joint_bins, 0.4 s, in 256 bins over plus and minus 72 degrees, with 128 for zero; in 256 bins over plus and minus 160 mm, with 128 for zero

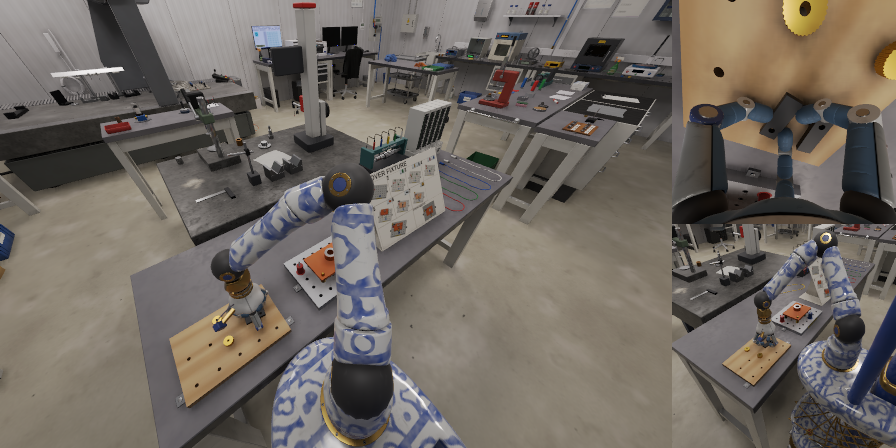R joints 41 44 71 127 -56 52 70, 400 101 14, -1 1 -100, 100 -7 -1, 25, tips 0 -22 132, 19 12 130, -14 10 131. Torso joints 524. Base. Camera 5 100 684, 57 -45 -68, -62 -79 0

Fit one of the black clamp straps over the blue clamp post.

132 126 134 127 132 132 125 18 128 128 128 127 127 128 129 127 128 128 128 128 128
